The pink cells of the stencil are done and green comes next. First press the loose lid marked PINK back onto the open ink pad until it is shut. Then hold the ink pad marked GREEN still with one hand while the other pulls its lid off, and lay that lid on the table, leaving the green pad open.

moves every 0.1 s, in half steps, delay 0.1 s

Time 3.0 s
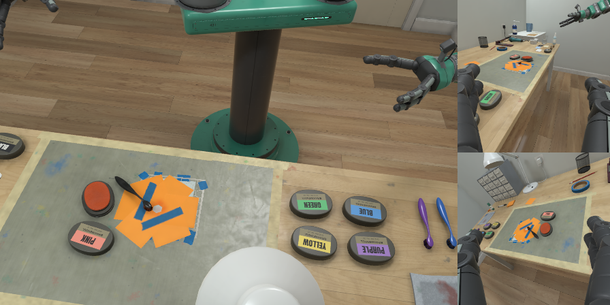C550 R402618430542529414414542472126t500425646i512574647m488574647e398556531 L596634415403507478478501598126t500575645i512426647m488426647e665585476

hold
R506508488504502504500t500505500i500495500m500495500
R518520466510506508500
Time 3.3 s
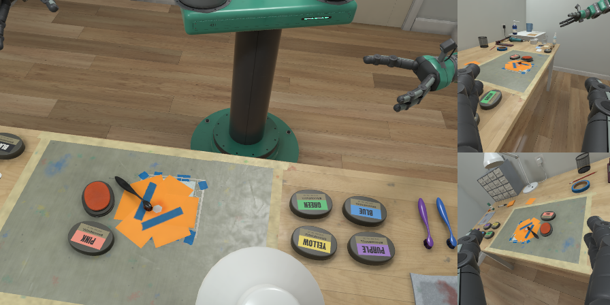C550 R402618430541529414413542473126t500425646i512574647m488574647e398556531 L596634415403507478478501598126t500575645i512426647m488426647e665585475

R532532442518510514500
R543544424524514518500t500504500i500496500m500496500
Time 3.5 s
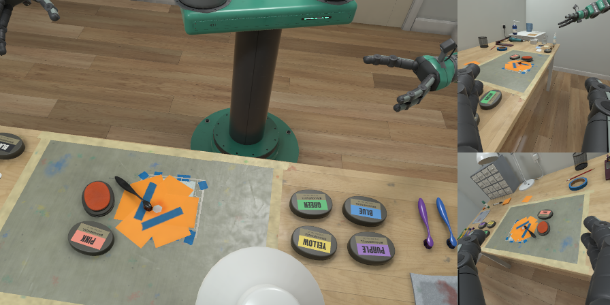C550 R405622424537537415411539478122t500430646i512569647m488569647e401554525 L596634415403507478478501598126t500575645i512426647m488426647e665585475

R549550414526516522500i500496500m500496500
R549552410526516524500t500503500
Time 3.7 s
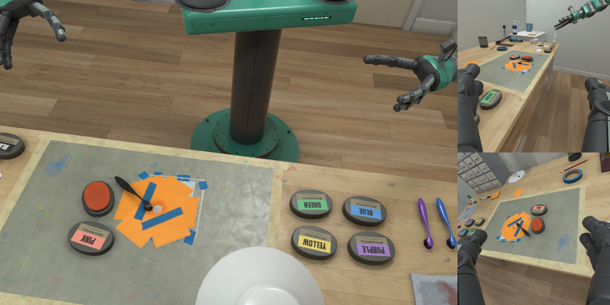C550 R410628415529547417407534486117t500432646i512566647m488566647e407552516 L596634415403507478478501598126t500575645i512426647m488426647e665585475

R549550410528518524500t500502501
R551552412528518524500t500513503i500490502m500490502
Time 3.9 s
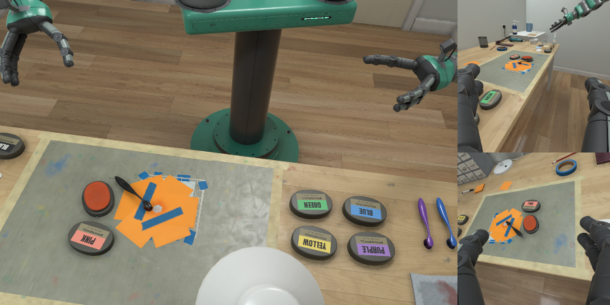C550 R415633405521557421404527495114t500433646i512565647m488565647e413550505 L596634415403507478478501598126t500575645i512426647m488426647e665585475

R549550416528518524500t500501500i500499500m500499500
R547550418530518524500t500509501i500492501m500492501
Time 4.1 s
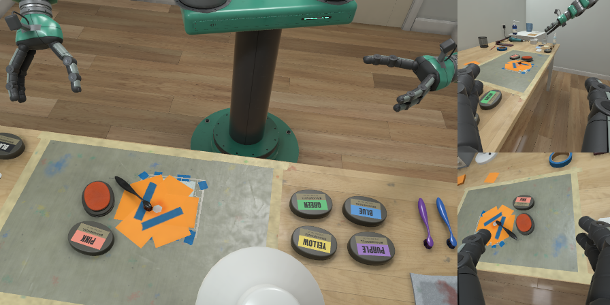C550 R418638398513564424402521501106t500439648i512561648m488561648e417549499 L596634415403507478478501598126t500575645i512426647m488426647e665585475

R539542430526516522500t500494498i500504499m500504499
R534532444520514520500i500504499m500504499
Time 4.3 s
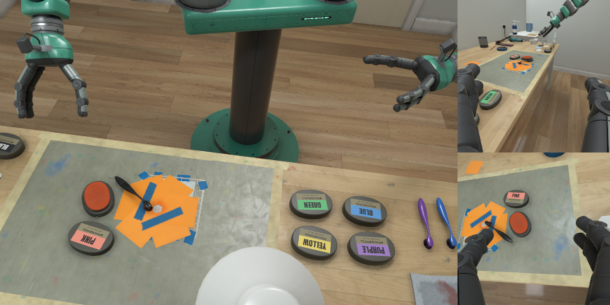C550 R423643390504573431401513508102t500440647i512559648m488559648e427547484 L596634415403507478478501598126t500575645i512426647m488426647e665585475

R526524452518514518500t500494498
R532530444512512516500e599510407
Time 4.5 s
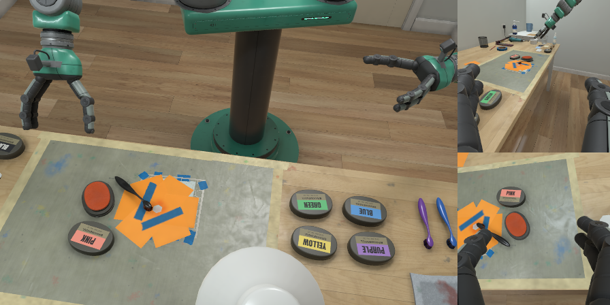C550 R426646385496577436401506514110t500436646i512563647m488563647e438545471 L596634415403507478478501598126t500575645i512426647m488426647e665585475

R539542430502510514500e559536423
R547552420494508510500
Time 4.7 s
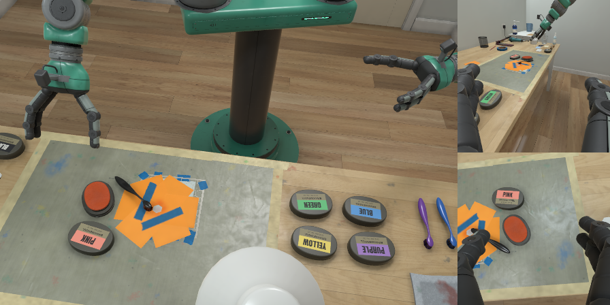C550 R429650378490579439402500518112t500435646i512564647m488564647e450546461 L596634415403507478478501598126t500575645i512426647m488426647e665585476

R549556414488508510500 L500500500
R549558414486508510500
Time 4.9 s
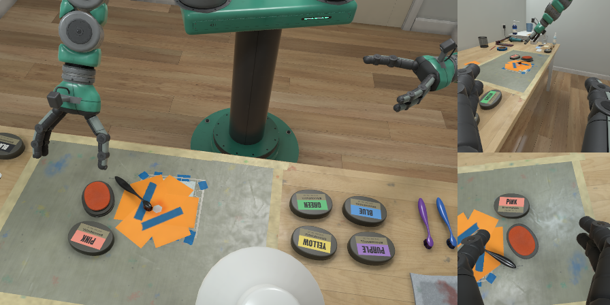C550 R435656367484576437402497521113t500434645i512564647m488564647e453555451 L596634415403507478478501598126t500575645i512426647m488426647e665585476

R547560418484508512500
R539552430486506512500
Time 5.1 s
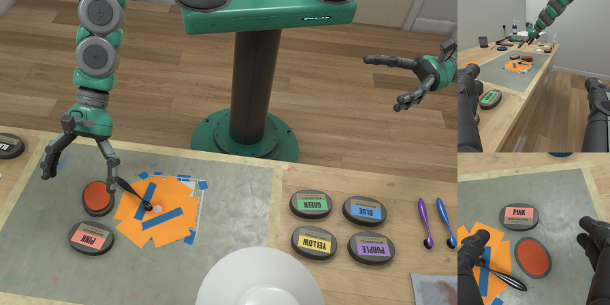C550 R440662358480572434403495523113t500434645i512564647m488564647e454564445 L596634415403507478478501598126t500575645i512426647m488426647e665585476

R530544448488506508500 L500500500
R518524466492504506500
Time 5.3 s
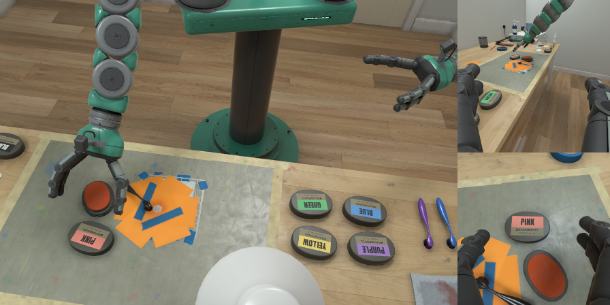C550 R443667352477569431404493525113t500434645i512564647m488564647e456572442 L596634415403507478478501598126t500575645i512426647m488426647e665585476

R508510486 L500500500
hold
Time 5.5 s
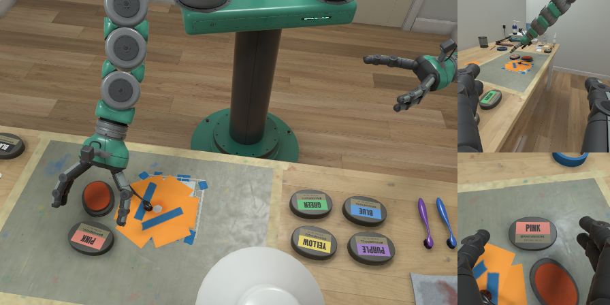C550 R444668350475568431404492526113t500434645i512564647m488564647e457573441 L596634415403507478478501598126t500575645i512426647m488426647e665585476

R500504502498500500500
R500502502
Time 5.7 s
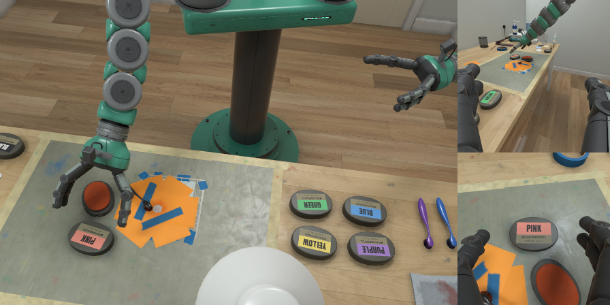C550 R444668350475567431404492527113t500434645i512564647m488564647e458574440 L596634415403507478478501598126t500575645i512426647m488426647e665585476

hold
hold
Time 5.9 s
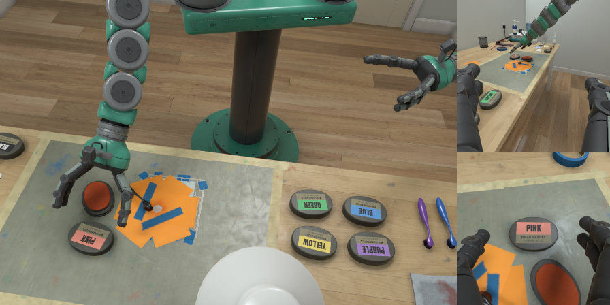C550 R444668350475567430404492527113t500434645i512564647m488564647e457575441 L596634415403507478478501598126t500575645i512426647m488426647e665585475

R494520484t500504500i500499500m500499500
R490540470t500508501i500496501m500496501
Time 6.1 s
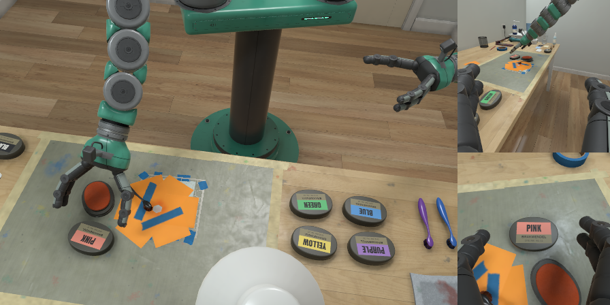C550 R444668350475567430404492527113t500434645i512564647m488564647e457575441 L596634415403507478478501598126t500575645i512426647m488426647e665585475

R490552470t500503500i500499500m500499500
R488550476t500505501i500497501m500497501
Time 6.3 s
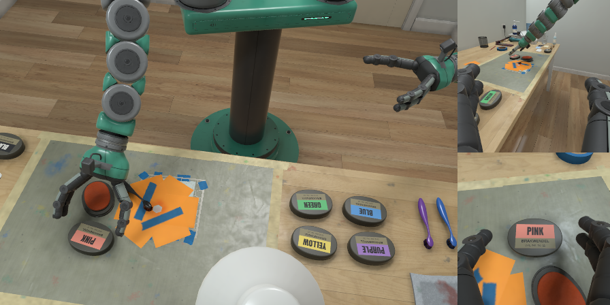C550 R443674346475567430404492526106t500439646i512562647m488562647e458579438 L596634415403507478478501598126t500575645i512426647m488426647e665585476

R494544488t500507501i500495501m500495501
R498536496t500508501i500494501m500494501
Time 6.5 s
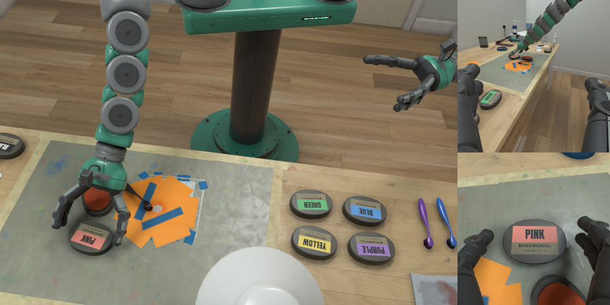C550 R442680344475567430404492526102t500442646i512561648m488561648e459586435 L596634415403507478478501598126t500575645i512426647m488426647e665585475

R498518500t500495499i500502499m500502499
hold
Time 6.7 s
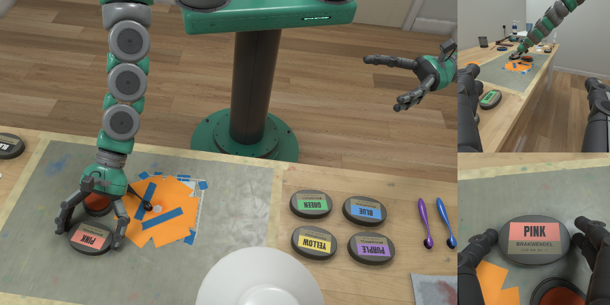C550 R442682344475567430404492526096t500445647i512558648m488558648e459589435 L596634415403507478478501598126t500575645i512426647m488426647e665585475

Rt500490499
Rt500492499
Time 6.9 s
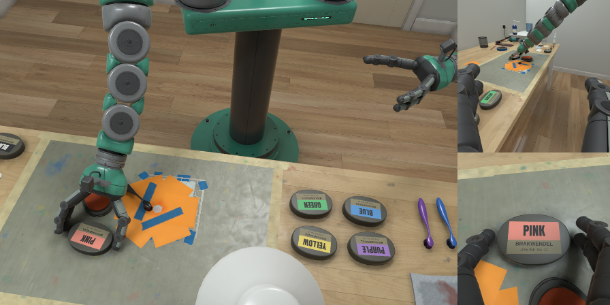C550 R442682344475567430404492527106t500438646i512562647m488562647e459589435 L596634415403507478478501598126t500575645i512426647m488426647e665585475

Rt500502500i500498500m500498500
Rt500510500i500492500m500492500
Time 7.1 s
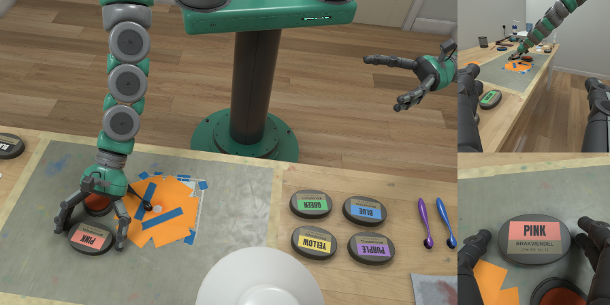C550 R442682344475567430404492527110t500436646i512562647m488562647e459589435 L596634415403507478478501598126t500575645i512426647m488426647e665585475

Rt500515500i500489500m500489500
Rt500511500i500489500m500489500
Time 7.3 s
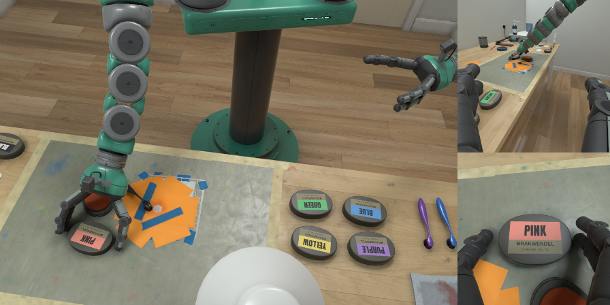C550 R442682344475567430404492527095t500444646i512556647m488556647e459589435 L596634415403507478478501598126t500575645i512426647m488426647e665585475

Ri500490500m500490500
Rt500497500i500499500m500497500
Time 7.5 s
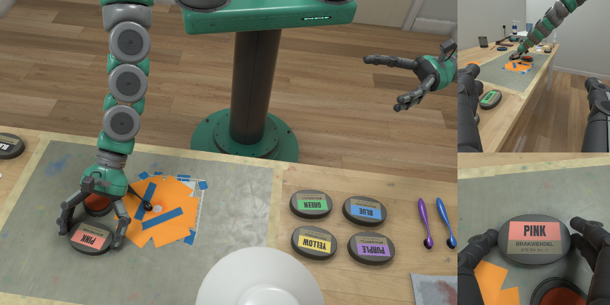C550 R442682344475567430404492527090t500446645i512551647m488554647e459589435 L596634415403507478478501598126t500575645i512426647m488426647e665585475

Rt500504502i500497501m500492501
Rt500513502i500493501m500488501
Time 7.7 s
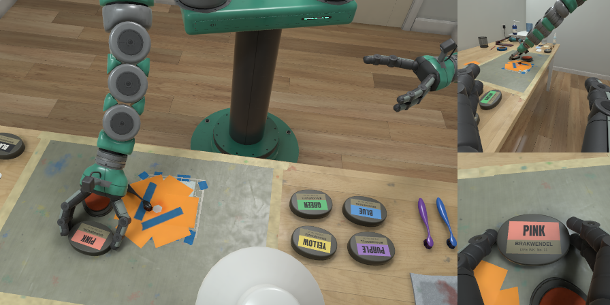C550 R442682344475567430404492527090t500444646i512549647m488553647e459589435 L596634415403507478478501598126t500575645i512426647m488426647e665585475

Rt500516501i500490500m500488501
Rt500520499i500487499m500482500
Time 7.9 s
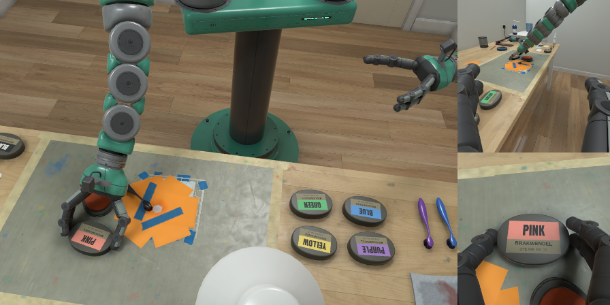C550 R442682344475567430404492527085t500447647i512544648m488554647e459589435 L596634415403507478478501598126t500575645i512426647m488426647e665585475

Rt500519498i500490498m500480499
Rt500518498i500492499m500477499
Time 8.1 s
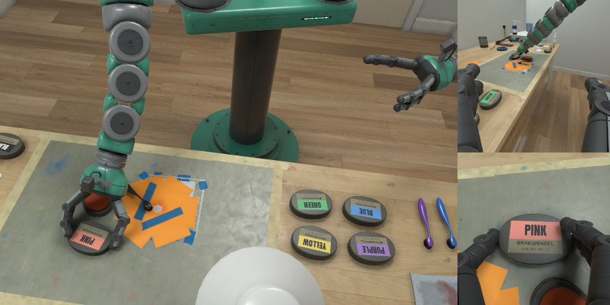C550 R442682344475567430404492527081t500449647i512539647m488555647e459589435 L596634415403507478478501598126t500575645i512426647m488426647e665585475

Ri500495499m500474499
R500498500500502500500t500519498i500495499m500471498
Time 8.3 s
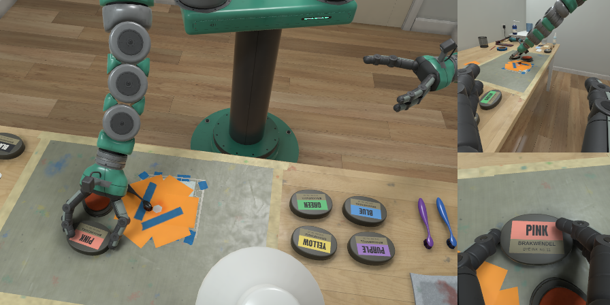C550 R442683344475567430404492527078t500450646i512534646m488556646e459589435 L596634415403507478478501598126t500575645i512426647m488426647e665585475

R500482500500510500500t500527496i500491498m500465497
R498466504500518500500t500528496i500491499
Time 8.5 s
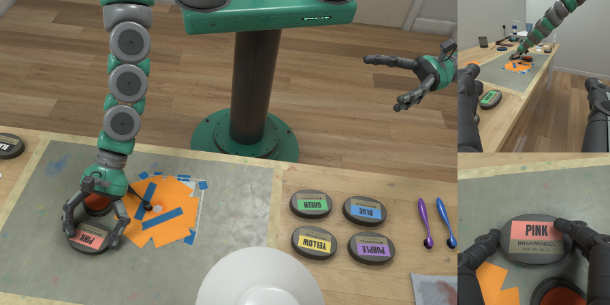C550 R442681344473567431405492529075t500451646i512530645m488556646e460587434 L596634415403507478478501598126t500575645i512426647m488426647e665585475

R494462512500526500500t500532495i500490498m500461496
R492470522502532500500t500530495m500459496 L500500500
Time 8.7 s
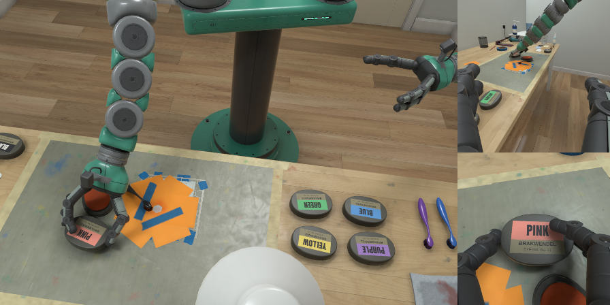C550 R441678344469567432407492535072t500452645i512526645m488557646e461585434 L596634415403507478478501598126t500575645i512426647m488426647e665585475

R490486528502536500500
R488496530502538500500
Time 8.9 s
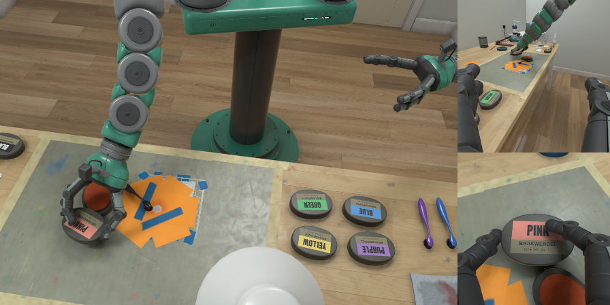C550 R440674348459567438413492549070t500452645i512521643m488557646e467580432 L596634415403507478478501598126t500575645i512426647m488426647e665585475

R488500530500540500500
R488500532500540502500
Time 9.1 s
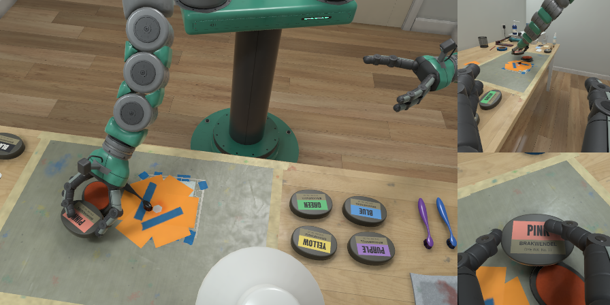C550 R438674351451567445421493561069t500452645i512521643m488557646e471580432 L596634415403507478478501598126t500575645i512426647m488426647e665585475

R488500532502538502500
R488500530502536500500
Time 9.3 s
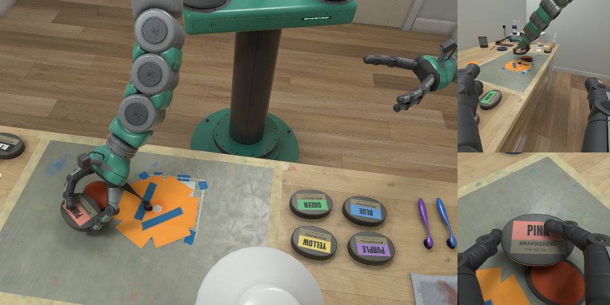C550 R437674354445567450428492569069t500453645i512521643m488557646e473580431 L596634415403507478478501598126t500575645i512426647m488426647e665585475

R488500524500530500500
R494502516500522502500
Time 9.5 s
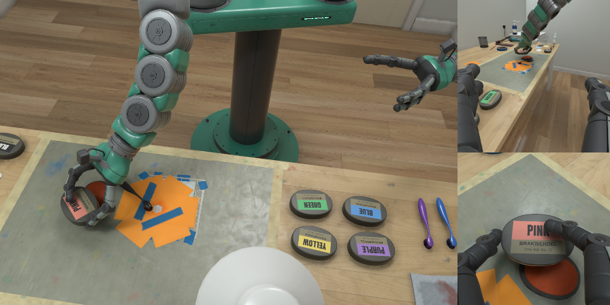C550 R436674357440568457437493577069t500453645i512521643m488557646e476580430 L596634415403507478478501598126t500575645i512426647m488426647e665585475

R498502508
hold
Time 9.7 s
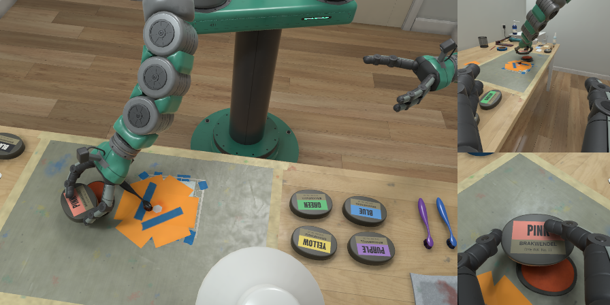C550 R435674358437567461442492581069t500453645i512521643m488557646e479581429 L596634415403507478478501598126t500575645i512426647m488426647e665585475

R500500500
hold
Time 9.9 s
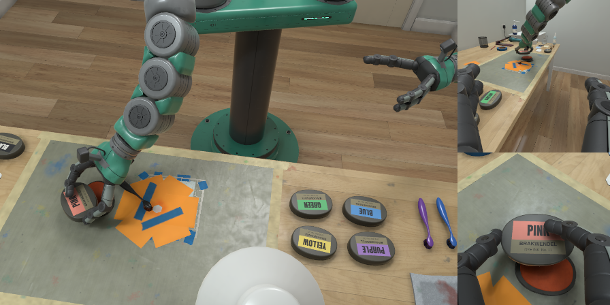C550 R435674359437567462442492581069t500453645i512521643m488557646e479581429 L596634415403507478478501598126t500575645i512426647m488426647e665585475

R502500502500502500500
R510502512500508500500
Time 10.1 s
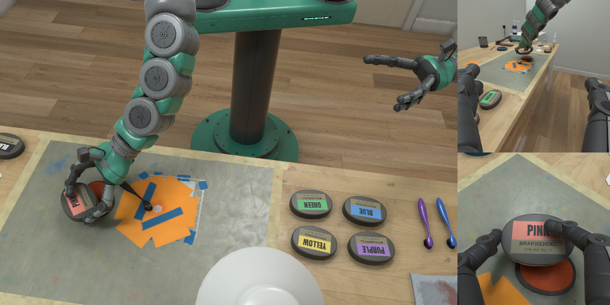C550 R435674359436567462442492581069t500453645i512521643m488557646e479581429 L596634415403507478478501598126t500575645i512426647m488426647e665585475

R520504524500516500500
R526508532500522500500
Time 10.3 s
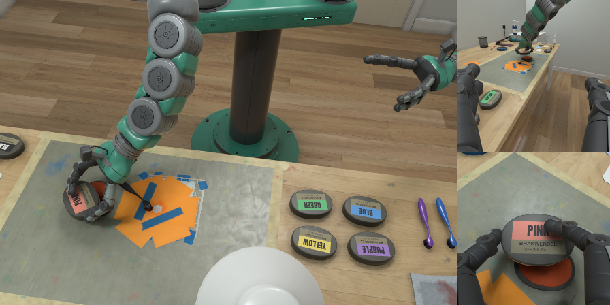C550 R436674360435567464445492583069t500453645i512521643m488557646e481581429 L596634415403507478478501598126t500575645i512426647m488426647e665585475

R526510534500524500500
R518514524500516500500
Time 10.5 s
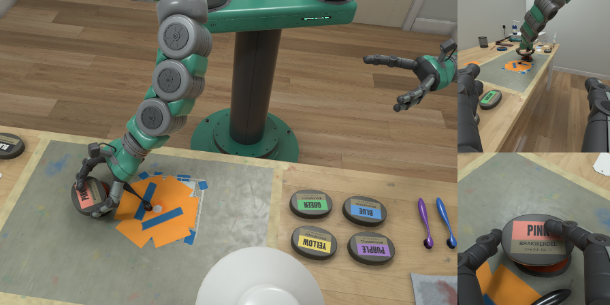C550 R440675365432567471455492589069t500453645i512521643m488557646e486582428 L596634415403507478478501598126t500575645i512426647m488426647e665585475

R510518512502508500500
R502518506
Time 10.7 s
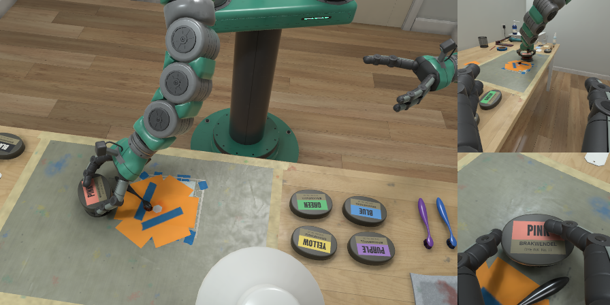C550 R441677366431567473457492590069t500453645i512521643m488557646e487583428 L596634415403507478478501598126t500575645i512426647m488426647e665585475

R500516500
R500514500
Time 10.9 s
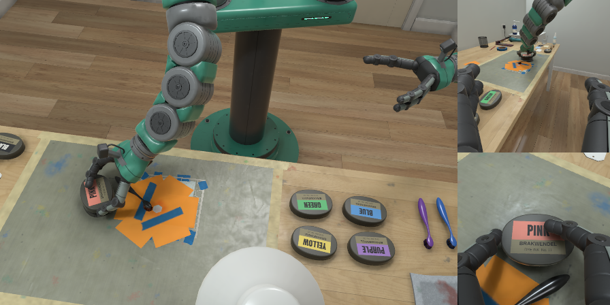C550 R441679367431568474458491590069t500453645i512521643m488557646e488584428 L596634415403507478478501598126t500575645i512426647m488426647e665585475

R500512500
R500512500
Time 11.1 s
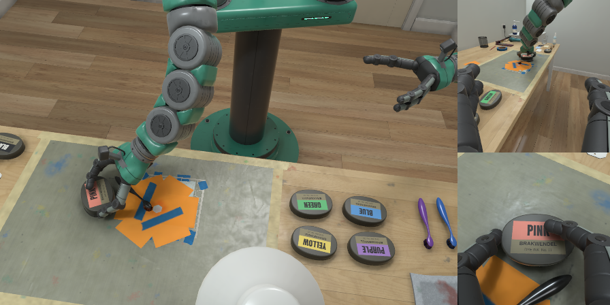C550 R441680367431567474458491590069t500453645i512521643m488557646e489586427 L596634415403507478478501598126t500575645i512426647m488426647e665585475

R500510500
R500510500
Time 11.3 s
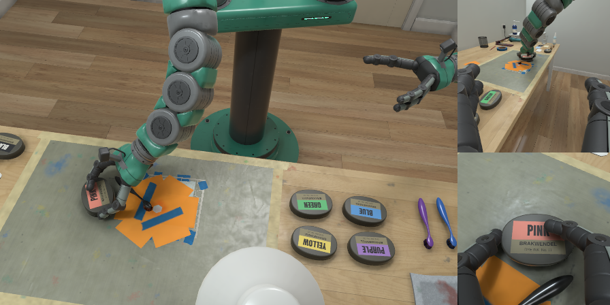C550 R441681367431567474458491590069t500453645i512521643m488557646e489587427 L596634415403507478478501598126t500575645i512426647m488426647e665585475

R500512500
R500516500
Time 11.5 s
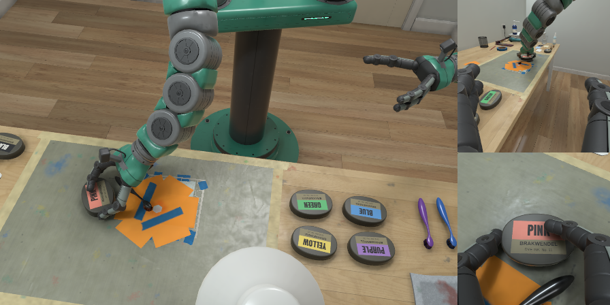C550 R441682367431567474458491590069t500453645i512521643m488558646e489587427 L596634415403507478478501598126t500575645i512426647m488426647e665585475

R498516500m500457496
R498516502
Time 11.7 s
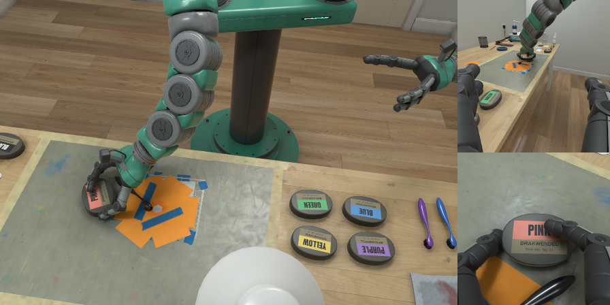C550 R441682366431567474458491590069t500454645i512521643m488559645e489587426 L596634415403507478478501598126t500575645i512426647m488426647e665585475

Rt500530495m500460497
hold
R498516502
R498514502t500522497m500469499
R498506504t500507500m500489501
R498498504t500499500i500501500m500500501
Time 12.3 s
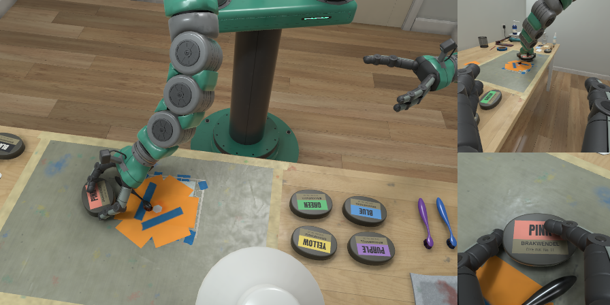C550 R441682366431567474458491590069t500455645i512521643m488560645e489587426 L596634415403507478478501598126t500575645i512426647m488426647e665585475

R498498502t500498500i500502500m500500501
Rt500498500i500503500m500501500
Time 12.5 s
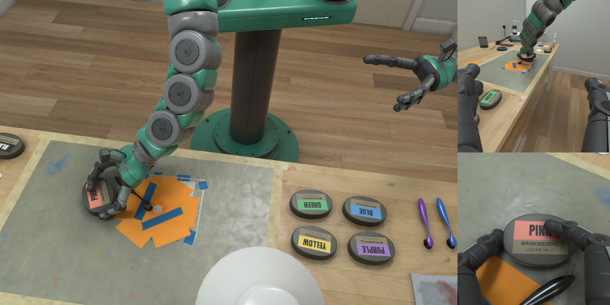C550 R441682367431567474458491590071t500453645i512521643m488562645e489587427 L596634415403507478478501598126t500575645i512426647m488426647e665585475

Rt500498500i500503500m500501500
R500496500t500494500i500508501m500504500
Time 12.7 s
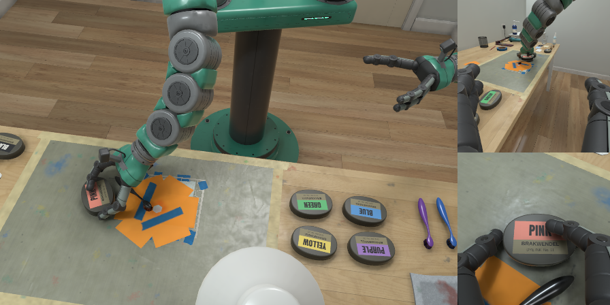C550 R441682367431567474458491590073t500452645i512522643m488562645e489587427 L596634415403507478478501598126t500575645i512426647m488426647e665585475

R500478500t500490501i500521503m500509501
R500460500t500488500i500531503m500510501
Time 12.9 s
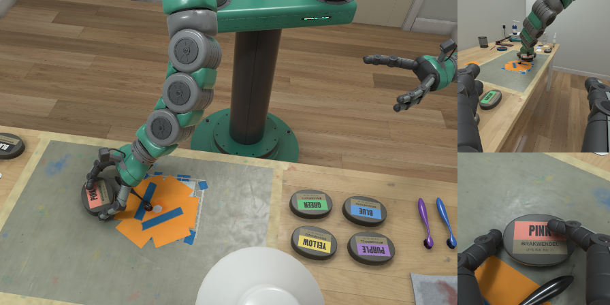C550 R441681367431567474458491590079t500449645i512526644m488564645e489587427 L596634415403507478478501598126t500575645i512426647m488426647e665585475

R500456500t500492500i500529502m500505501
R500460500t500496500i500519500m500499501
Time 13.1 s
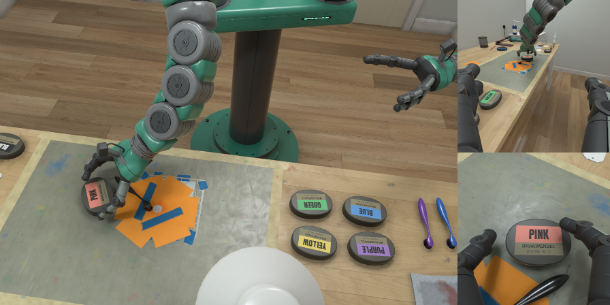C550 R441675367431568474457492590104t500440645i512550647m488573646e488582428 L596634415403507478478501598126t500575645i512426647m488426647e665585475

R500476500m500496500
Ri500504500m500495500
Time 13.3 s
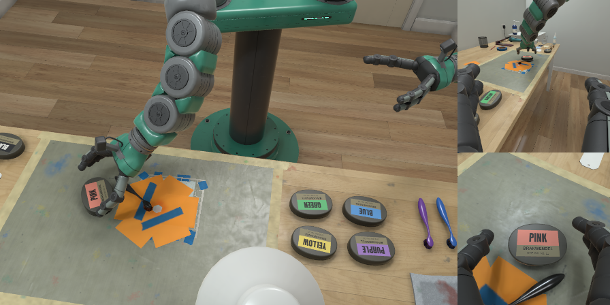C550 R441672367431567474457492590107t500440645i512557647m488571646e488580429 L596634415403507478478501598126t500575645i512426647m488426647e665585475

Rm500495500
Rm500496500
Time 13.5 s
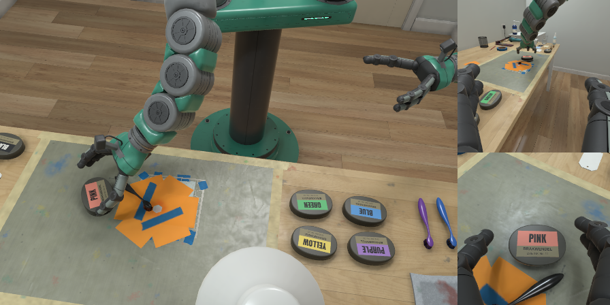C550 R441672367431567474458491590107t500439645i512559647m488566646e487580429 L596634415403507478478501598126t500575645i512426647m488426647e665585475

R502498500t500502500i500497500 L498502500t500497500i500503500m500503500
R520488502t500508500i500491500m500493500 L492506498502494494500t500492500i500509500m500509500
R538480506500496500500t500510500i500488500m500488500 L484512494504488490500t500488500i500512500m500512500
